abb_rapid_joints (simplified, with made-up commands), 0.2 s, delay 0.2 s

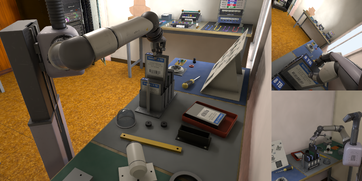R joints 144 70 51 116 -60 -52 -13, 454 -147 255, 6 10 -99, 63 77 11, 20, tips 13 23 104, 19 55 105, 6 55 105, -8 36 47. Torso joints 781. Base. Camera 217 -936 554, 15 85 -50, 98 -19 -3
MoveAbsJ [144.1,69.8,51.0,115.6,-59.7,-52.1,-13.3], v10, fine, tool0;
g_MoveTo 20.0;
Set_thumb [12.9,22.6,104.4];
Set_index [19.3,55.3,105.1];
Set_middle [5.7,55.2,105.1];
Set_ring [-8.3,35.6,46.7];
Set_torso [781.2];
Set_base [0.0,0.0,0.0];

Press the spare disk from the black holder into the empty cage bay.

MoveAbsJ [144.5,69.9,51.1,116.1,-59.6,-52.3,-12.8], v10, fine, tool0;
g_MoveTo 5.4;
Set_thumb [16.8,56.2,89.3];
Set_index [18.0,38.6,99.1];
Set_middle [3.9,38.6,98.0];
Set_ring [-8.3,35.7,46.6];
Set_base [-0.2,0.1,0.0];
